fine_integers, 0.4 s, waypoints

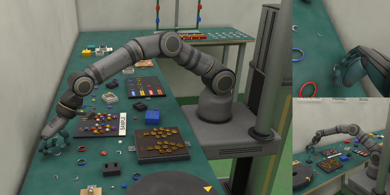R 634 234 7, 0 0 -100, 86 51 0, 13, tips 14 21 90, 14 57 91, 5 37 62. Base. Camera 447 901 504, -11 -89 -45, -99 12 0
63373,23416,682,-15557,-27276,36,1312,1437,2127,9045,1419,5737,9140,543,3660,6202,0,0,0

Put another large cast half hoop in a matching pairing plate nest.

63398,23614,-318,-15641,-27221,48,1303,1354,2107,9053,1435,5684,9129,544,3665,6184,30,60,2
